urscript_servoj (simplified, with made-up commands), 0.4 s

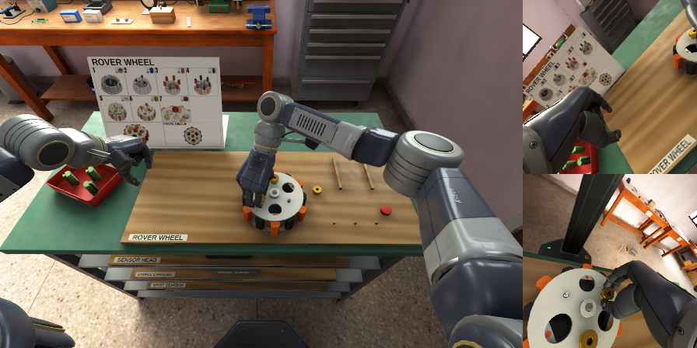R joints 7 76 -87 54 112 -95 -106, 452 4 94, 1 -1 -100, -89 45 -1, 19, tips 15 30 124, 24 63 125, 6 64 125, -10 40 60, -20 39 55. L joints 79 83 -90 110 72 -57 18, 474 296 173, 0 0 -100, -96 26 0, 23, tips 15 -20 125, 15 -73 126, 7 -44 74, -10 -40 66, -21 -39 60. Torso joints 604. Base. Head 0 52. Camera 109 3 638, 61 0 -79, 0 -100 0
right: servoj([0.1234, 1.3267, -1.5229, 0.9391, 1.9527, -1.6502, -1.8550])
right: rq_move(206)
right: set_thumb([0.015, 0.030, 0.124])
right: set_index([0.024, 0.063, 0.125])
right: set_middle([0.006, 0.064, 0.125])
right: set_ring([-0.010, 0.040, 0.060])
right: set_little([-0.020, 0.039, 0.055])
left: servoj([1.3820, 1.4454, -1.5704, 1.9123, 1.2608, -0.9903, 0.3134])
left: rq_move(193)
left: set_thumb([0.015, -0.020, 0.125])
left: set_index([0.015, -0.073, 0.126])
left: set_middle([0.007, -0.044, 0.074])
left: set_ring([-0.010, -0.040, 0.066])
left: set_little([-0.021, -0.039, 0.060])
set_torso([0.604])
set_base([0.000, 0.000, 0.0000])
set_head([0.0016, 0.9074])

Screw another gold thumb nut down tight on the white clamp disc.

right: servoj([0.4757, 1.2618, -1.5785, 1.4134, 1.7747, -1.0943, -0.9425])
right: rq_move(246)
right: set_thumb([0.016, 0.042, 0.121])
right: set_index([0.023, 0.059, 0.124])
right: set_middle([0.006, 0.058, 0.123])
right: set_ring([-0.010, 0.041, 0.057])
right: set_little([-0.021, 0.040, 0.052])
left: servoj([1.3820, 1.4441, -1.5715, 1.9097, 1.2610, -0.9891, 0.3107])
left: set_index([0.014, -0.073, 0.126])
left: set_middle([0.006, -0.043, 0.074])
set_base([0.000, 0.000, 0.0001])
set_head([0.0028, 0.9068])
